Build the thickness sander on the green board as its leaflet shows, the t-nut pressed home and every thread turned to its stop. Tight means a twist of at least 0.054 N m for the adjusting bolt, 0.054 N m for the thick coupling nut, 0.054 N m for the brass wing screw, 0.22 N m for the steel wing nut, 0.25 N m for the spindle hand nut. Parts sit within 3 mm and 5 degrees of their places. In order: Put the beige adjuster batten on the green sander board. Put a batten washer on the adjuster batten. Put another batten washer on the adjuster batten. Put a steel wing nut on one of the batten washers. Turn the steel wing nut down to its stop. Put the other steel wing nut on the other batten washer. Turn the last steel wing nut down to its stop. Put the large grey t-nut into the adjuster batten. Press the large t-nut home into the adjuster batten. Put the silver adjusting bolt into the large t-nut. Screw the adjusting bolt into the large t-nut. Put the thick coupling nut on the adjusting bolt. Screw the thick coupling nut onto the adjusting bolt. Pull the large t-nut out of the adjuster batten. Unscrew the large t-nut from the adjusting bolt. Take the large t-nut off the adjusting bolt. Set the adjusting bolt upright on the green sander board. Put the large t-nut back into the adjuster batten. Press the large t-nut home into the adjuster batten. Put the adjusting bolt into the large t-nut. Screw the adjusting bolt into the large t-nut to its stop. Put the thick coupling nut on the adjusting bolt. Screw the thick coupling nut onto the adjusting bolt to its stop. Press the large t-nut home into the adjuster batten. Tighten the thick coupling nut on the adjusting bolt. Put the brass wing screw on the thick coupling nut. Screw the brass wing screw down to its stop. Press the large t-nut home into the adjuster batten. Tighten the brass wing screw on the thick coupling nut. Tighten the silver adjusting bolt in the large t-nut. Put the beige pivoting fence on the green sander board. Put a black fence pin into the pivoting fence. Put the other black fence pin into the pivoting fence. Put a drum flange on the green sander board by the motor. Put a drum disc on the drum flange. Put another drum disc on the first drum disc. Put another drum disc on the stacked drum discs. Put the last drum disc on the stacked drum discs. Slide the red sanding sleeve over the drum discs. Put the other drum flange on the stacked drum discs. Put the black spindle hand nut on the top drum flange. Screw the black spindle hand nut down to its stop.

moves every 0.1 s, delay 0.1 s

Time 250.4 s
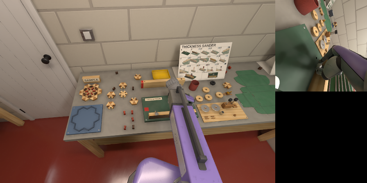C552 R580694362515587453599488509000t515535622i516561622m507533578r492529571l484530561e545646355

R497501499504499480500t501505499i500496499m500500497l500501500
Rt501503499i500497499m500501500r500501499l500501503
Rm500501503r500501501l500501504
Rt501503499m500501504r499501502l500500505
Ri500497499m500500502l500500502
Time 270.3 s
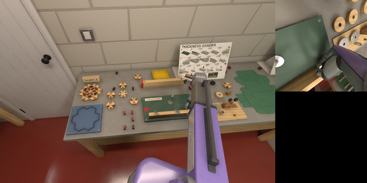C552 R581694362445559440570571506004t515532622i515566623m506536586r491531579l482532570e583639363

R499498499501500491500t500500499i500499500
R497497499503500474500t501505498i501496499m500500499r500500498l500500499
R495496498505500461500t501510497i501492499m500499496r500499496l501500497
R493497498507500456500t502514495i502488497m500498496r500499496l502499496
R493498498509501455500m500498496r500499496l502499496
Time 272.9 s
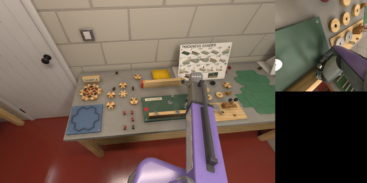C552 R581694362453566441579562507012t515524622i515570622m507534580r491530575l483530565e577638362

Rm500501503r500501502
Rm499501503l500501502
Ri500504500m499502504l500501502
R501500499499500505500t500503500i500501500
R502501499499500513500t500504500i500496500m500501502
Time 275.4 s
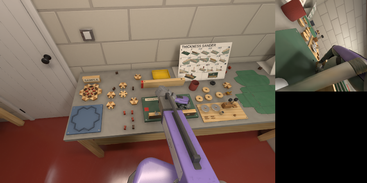C552 R580694361543580458589456508000t515534621i516562622m507532572r492528567l483531557e535657353

R505498500495501524500t500499500i500501500
R508498500492502542500t500499500i500501500l500500501
R509498500490501551500t500498500i500501500
R508499501490500553500t500496500i500504500
R508500502491499553500t500491500i500508500m500501503r500501503l500501504
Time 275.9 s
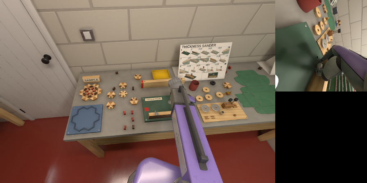C552 R581695361494585448599512509002t515531621i516565623m507533575r492528569l483530559e551643356

R508501501493499547500m500502505l500500505
R505500500496499529500m500503505r500501503l500500506
R502499499499500512500m499502505r500501503l500501507
R500499499i499500500r500501503
Rm500501503r500501503l500502505
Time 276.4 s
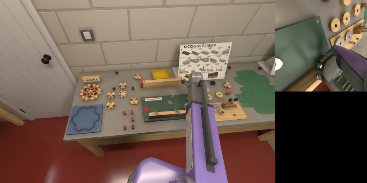C552 R581694361453566441578562507015t515523621i516572623m506536581r492530574l483531566e577638362

Ri500502500m500501505r500501503l500502504
R501500499499500505500t501504500i500499500
R502501499499500512500t500508500i500495500
R502501499499500512500t500510501i500492500m500500501l500500501
R502500499499500507500t500503501i501492500
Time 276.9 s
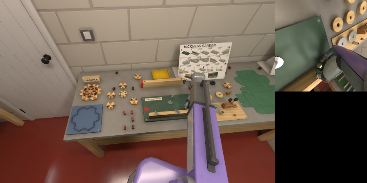C552 R581694361447560441572569506010t515528622i515569623m506537587r492531578l482533570e581639363

Rt500503500i500497500
R500499499500500500500t500502500i500497500
R500499499t500503499
R500499499500500499500t501500500i500499500
R499498499501500487500t500501500i500499500
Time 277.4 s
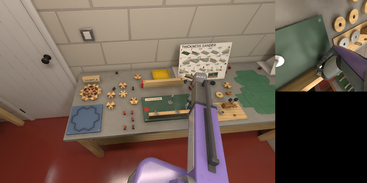C552 R581694361445558440570571506002t515533622i516564622m506537587r492531578l482532570e584639363

R497497499503500471500t501506498i501494499m500499499r500500498l500500499
R494496498506500460500t501512496i502489497m500498496r500499496l501499496
R493497498508501456500t502514495i502487497m500498496l502499496
R493498498509501455500t502512496m500498496r500499496l502500496
R493499498510500454500i502487497m500498496r500499496l502500496
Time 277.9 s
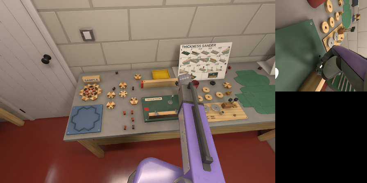C552 R581694361484583446597524508000t515535621i516562622m506535583r492531575l483531566e563639359

R493500498510499454500t502511496i502489497m500498496r500499496l501499496
R493501498509499455500t501508497i501493498m500499496r500499496l501499496
R495501499506499468500t501505498i500496499m500499496r500499496l500499496
R497501500503499484500t501503499i500497499m500499496r500499496l500500498
Ri500497499m500500498r500500497l500501501
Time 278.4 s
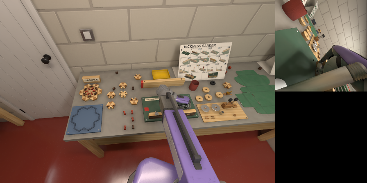C552 R580694361542581458590458508000t515534621i516562622m506532577r492529569l484530560e536655353

Rm500501500r500501499l500501503
Rt502506499i501493499
Rt501504499i501495499m500501500r500500499l500500501
R501500499t500501500i500499500m500499499r500499499l500500499
R502499499499500506500t500499500i500501500
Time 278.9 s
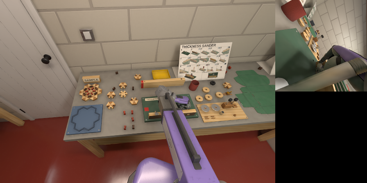C552 R580694361543580458589456508000t515534622i516562622m506533576r492530569l483531561e535657353

R505499500495501525500t500499500m500499500
R508498500492501542500t500498500i500501500
R509498500490501551500i500501500
R508499501489500553500t500496499i499504500
R508500502490499554500t500494500i499505501m500501503r500500503l500500504
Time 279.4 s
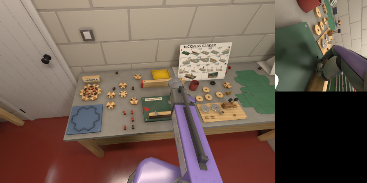C552 R581695361494585448599512508002t515532622i516565623m506532576r492529568l483531560e551643356

R508501501493499547500t500495500m500502506l500500506
R505500500497500529500i500502500m500502506r499501503l499501505
R502499499499500511500m500503506r499501503l499502504
Rm500501503r499501503l500501504
Rm500501503r500501503l500501503
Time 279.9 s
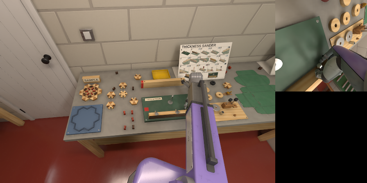C552 R581694361454566441579561507010t514526622i515569623m507535584r492530574l482532566e577638362

Rm500501503r500501504l501500504
R501500499500500506500t500504500i500497500
R502501499499500513500
R503501500499500513500i500496500
R502500500t501504500i501496499
Ri501495499
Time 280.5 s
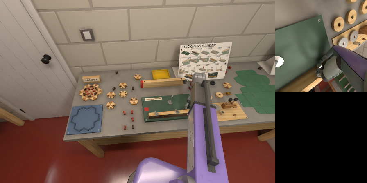C552 R581695361446559441570571506006t515530622i515566623m507536587r492531579l482532570e583639363

R500499498500500499500t500501500i500501500
R499498498501500487500t500502499i500499500m500500499r500500498
R496497499502500471500t501507497i501493499m500498496r500499496l501500497
R494496499505501460500t501511496i501489498m500498496l501499496
R493497498508501456500i501490498m500498496r500499496l502499496
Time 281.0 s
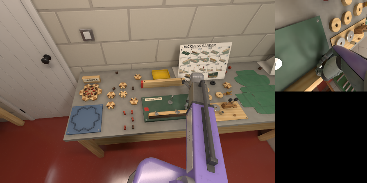C552 R581694361456568441581558507001t515533621i516562622m507536586r492531577l482532569e576638362

R493498497510501455500t502512497i502487497m500498496r500499496l502499496
R493498498510500455500t502513497m500498496r500499496l501500496
R493500498509499455500m500499496r500499496l501499496
R493502498508499455500t502511496i502490497m500499496r500499496l501499496
R495502498506499467500t501508497i501493498m500499496r500499496l501500496
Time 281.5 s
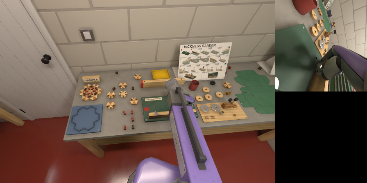C552 R581694361517587453598485508000t515534622i516561622m507533579r492529572l483531562e544647355

R497501499503499483500t501505498i500495499m500499496r500499496l500500498
Rt501503499i500496499m500500497r500500497l500501500
Rt501504499m500501499r500501498l500501502
Rt501507498i501492498
Rt501505499i501494499r500500499l500500501
Rt500501500i500498500r500499500l500500499
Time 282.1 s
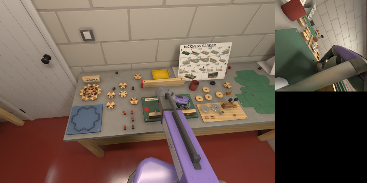C552 R580694361543580458589456508000t515535621i516563622m507533574r492529568l483531560e535657353

R502499499499500507500t500499500i500501500m500499500
R505499500496501525500t500498500
R508498500492501542500
R509498501490501551500t500498500i500501500
R509499501489500553500t500496500i499503500
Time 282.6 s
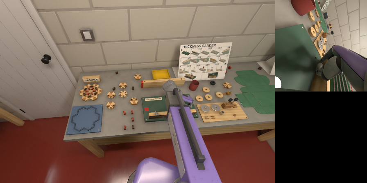C552 R581695361510587451599493509001t515533621i516565623m507532575r492528568l483531559e544647355

R508500501491499553500t500494500i499505500m500501503r500501503l500500502
R507501501493499547500m500500505l500499506
R505500500497500529500i500502500m500503509r499502507l499500509
R503499500499500512500r499501504l500500506
Rm500503505r500501503
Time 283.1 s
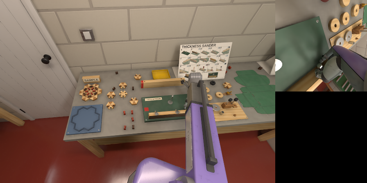C552 R581694361454566441579561507009t515527621i515569623m507534582r492530574l482530565e576638362

Rm500501503r500501502l500501503
Rm499501503r500501502
hold
Ri500501500r500501501l500501503
R501500499499500505500t500503501i500497500l500501502
R502501499499501512500t500504501
R503501499499501513500t500504500i500496500
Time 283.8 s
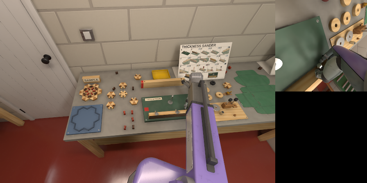C552 R581694361452565441577563507010t515527622i515569623m506536587r492532578l482532570e579638362

R502500499t500505500i500496500
Rt500501500i500499500
R500499499500500499500t501506498i501495499m500500499r500499498l500500499
R499498499501500487500t500502500i500498500m501500500r500499500l500501501
R497497499502500471500t500503499i500497499r500500499l500500501
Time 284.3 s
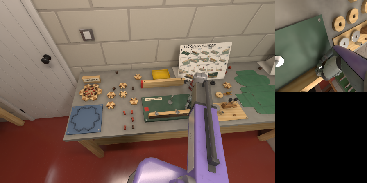C552 R581695361445559441570571505002t515532622i516564622m506536587r492532578l482532570e584640363

R494496498505500459500t501508498i501493499m500499497r500499497l501500499
R493497498507500456500t502513495i502488497m500498496r500499496l501499496
R493498498509500455500i502488497m500498496r500499496l502499496
R493499498510500455500t502513496i502487497m500498496r500499496l502499496
R493500498510499455500t502512496m500498496r500499496l502500496
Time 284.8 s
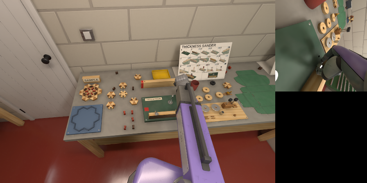C552 R581694361491584447598516508000t515534621i516561622m506534583r492530575l482531567e556641358

R494501498509499455500m500499496r500499496l501499496
R495502499506499467500t501510497i501491498m500499496r500499496l501499496
R497501499503499484500t501507498i501494499m500499496r500499496l500500496
Rt501504499i500496499m500499496r500499496l500500498
Rt501503499i500497499m500500498r500500497l500501500
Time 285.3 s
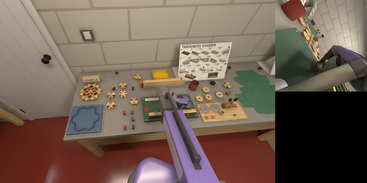C552 R580695361543580458590456508000t514534622i516561622m506532577r492529570l484530560e535657353

Rt501502500i500498500m500501500r500501499l500501503
Rt501501500m500501501r500501500l500500502
Rt500501500i500499500m500500501r500499500l500499500
R502499500499500506500t500499500i500499500m500499500r500499500
R505499500495501524500i501500500
R508498500492502542500t500499500i500501500
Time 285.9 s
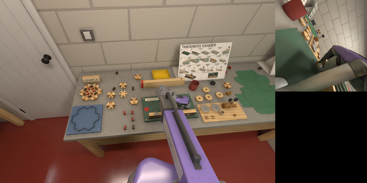C552 R580695361538582457592462508000t515533622i516564622m507532576r492528569l483530560e536656353

R509498500490501551500t500498500
R508499501490500553500t500496499i499503500
R508500501491499553500t500493500i499505501m500501503r500501503l500500502
R508501501493499548500r499502505l500502507
R506500500496499530500t501497500i500502500m500503506r499502505
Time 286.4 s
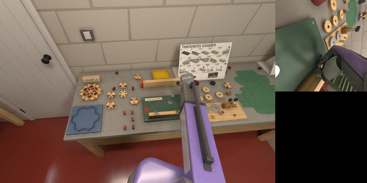C552 R581695361465574443588547507007t515528622i515568623m507532577r492529570l483530561e566639360

Rm500503506r499502505l500502507
R500499499l500501505
Rm500501503r500501503
Ri500501500m500501504l500501503
R501500499500501505500t500503501i500498500
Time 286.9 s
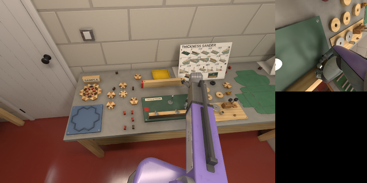C552 R581694361453566441579561507010t515526621i515569623m507535584r491532578l482532569e578638362

R501500499499501513500t500504501i500497500
R502499499499500513500i500496500
R502499499t499505500i500496500
Rt499502500i500498500
R500499499500500499500t500506498i501495499m500500499r500499498l500500499
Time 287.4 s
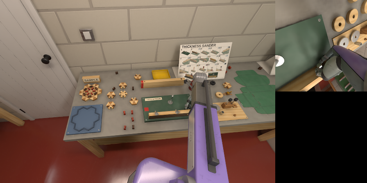C552 R581694361445559441570571506004t515532622i515564623m507536587r491532579l482532570e583639363

R499498499501500487500t501510496i501490498m500499496r500499496l501499497
R496497499503500471500t501514495i502486497m500498496l501499496
R494496499505500460500m500498496r500499496l502499496
R494497498508501456500t502512496i502487497m500498496r500499496l502499496
R493498498509501455500i502488497m500498496r500499496l501500496
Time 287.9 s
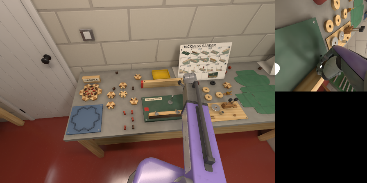C552 R581694361472578444592538507000t514535621i516562622m507534582r492531575l483531565e569638361

R493499498510500455500t502510497i501491498m500499496r500499496l501499496
R493500498510499455500t502507498i501494499m500499496r500499496l501499496
R493501498509499455500t502505499i501496499m500499496r500499496l500500497
R495502499506499467500t501504499i500498499m500500497r500499496l500501500
R498501500503499484500t501503499m500501499r500500498l500501502
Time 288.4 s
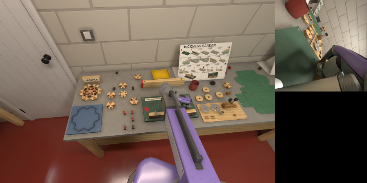C552 R580694361537583457593463508000t515534622i516562622m507532576r492529569l484530559e539651353

R500500499t501503499i500496499m500501502r500501500l500501504
Rt502506498i501493499m500501502
Rt501509497i501491498m500500499r500500497l500500501
Rt501506498i501493499r500500498l500500499
Rt500501500i500499500m500500499r500500499
R502499500499500506500t500499500i500501500m500500501r500500501
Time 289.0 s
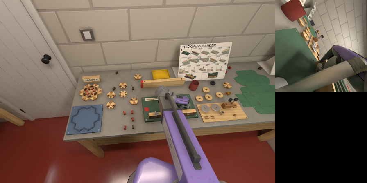C552 R580694361543580458589456508000t515535621i516563622m507533575r492529569l483531561e535657353

R505499500495501524500t500498500
R507498500492502542500i500501500
R509498500490501551500t500498500i500501500
R509499501490500553500t500496500i500504500
R509500501490499554500t500493500i499506500m500501503r500501503l500500504
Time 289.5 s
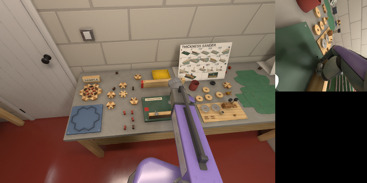C552 R581695361494585448599512508002t515532622i515565623m507533577r492529570l483531560e551643356

R507501501493499548500i499504500m500502504r500500504l500500505
R505500501497499529500m500502505r499500505l500500503
R502499500499500511500r499501503l500500502
Rm500501503r500501503l500500502
Rm500501503r500501503l499501506
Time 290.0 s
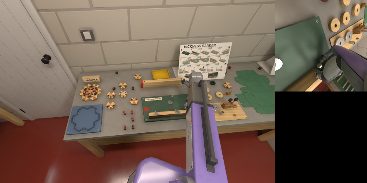C552 R581694361453566441579562507012t515526621i515569623m507535582r491530575l483531565e577638362

Ri500501500m499501504r500501502
R501500498500500505500t500504500i500497500
R502501498499500512500i501494500
R503501499499500513500i500496500m500500501l500501501
R502500499t500503500i500496499
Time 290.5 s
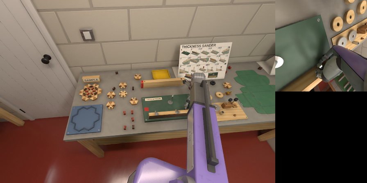C552 R581694361447561441572569506007t515529621i515566623m506537586r491531578l482532570e581639362

R501499499500500501500t500503500i500496499
R500499499t500503501i500498500
R499498499501500487500t500501501i499506501
R496497499502500471500t501502499i500501500m500499499r500500499l501500499
R494496498505500459500t501511496i501491498m500498496r500499496l501499497
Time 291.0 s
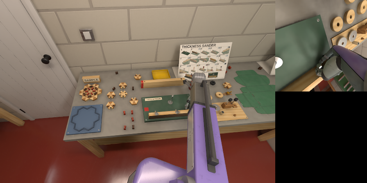C552 R581694361452565441577563506005t515532622i515566623m506536587r491532578l481532570e581639362

R493497498508501456500t501515495i502485497l502499496
R493497497510501455500m500498496r500499496l502499496
R493499498510500455500t502512496m501498496r500499496l502500496
R494500498509499454500t502511496m501498496r500499496l501499496
R494501498508498455500m500499496r500499496l501499496
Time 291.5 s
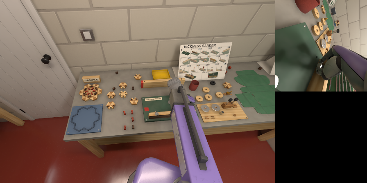C552 R580694361511587452599492508000t515535621i516562622m507533581r492530573l483531564e550643355

R495501498506499467500m500499496r500499496l501499496
R498501499503499484500m500499496r500499496l501500497
Rm500499496r500499496l500500498
Rm500499496r500499496l500500498
hold
Rt501510497m500500497r500500496l500501499
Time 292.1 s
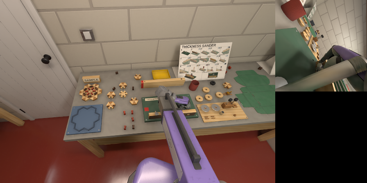C552 R580695361543580458589456508000t515535621i516562622m507532574r492528567l483530558e535657353

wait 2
R502499499t501509497i501491498m500501498r500501498l501500500
Rt501508497i501492498
Rt501508497i501493498
Ri501494499
Rt502512496i502491498
Rt501508498i501494499
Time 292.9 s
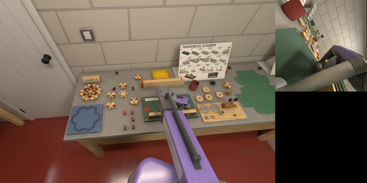C552 R580694361543580458590456508000t515534621i516562622m507533570r492529564l483531556e535657352

Rt500502500i500499500r500500499
R502499500499500506500t500499500i500501500r500499500
R505499500496501524500i500501500r499500500
R508498500492502542500t500499500i500501500r500501500
R509498500490501551500t500499500i500501500r500501500
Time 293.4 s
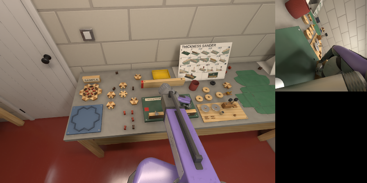C552 R581695361525585454597476508000t515533622i516563622m507533570r492529565l483531557e539652353

R508499501490500553500t500496500i500504500r500500499
R508500502491499554500t500491499i499508500m500500505r499500503l500500502
R508500502493499547500t500491499i499508500m500501506r499501506l499500508
R505499501496499529500t500494500i499506500m500502511r499501506l499500506
R502499499t500498500m500501506l500501509
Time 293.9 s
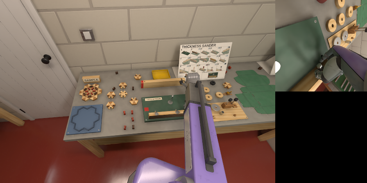C552 R581694361456568442581558507013t515524621i515571623m507533575r492530570l482530561e573638361

R500499498500500502500i500500501m500501503r500501503l500501506
Rm499501503r500501503l500502505
Ri500501500m499502507r500501505l500502505
R501501500500500506500t500504501i500498500l500501504
R501502500499500513500t500507501i500494500
